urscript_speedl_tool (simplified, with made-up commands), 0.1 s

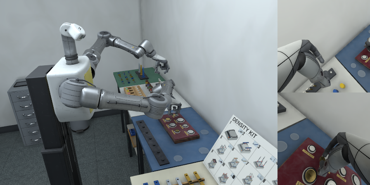R 190 785 1375, 0 100 0, 95 0 30, 4, tips 17 37 122, 18 66 124, 7 48 68, -11 47 60. L 133 559 1591, 0 100 0, -100 0 -5, 14, tips 16 -29 123, 18 -72 124, 7 -47 80, -11 -44 71. Base. Camera 851, -3 40 91, 100 6 0

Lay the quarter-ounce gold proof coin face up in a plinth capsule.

right: speedl(in_tool([0.073, 0.056, 0.016, 0.00, 0.00, 0.00]), a=5)
right: rq_move(255)
right: set_thumb([0.000, 0.000, 0.000])
right: set_index([0.000, 0.000, 0.000])
right: set_middle([0.000, 0.000, 0.000])
right: set_ring([0.000, 0.000, 0.000])
left: speedl(in_tool([0.000, 0.000, 0.000, 0.00, 0.00, 0.00]), a=5)
left: rq_move(219)
left: set_thumb([0.000, 0.000, 0.000])
left: set_index([0.000, 0.000, 0.000])
left: set_middle([0.000, 0.000, 0.000])
left: set_ring([0.000, 0.000, 0.000])
set_base([0.000, 0.000, 0.00])
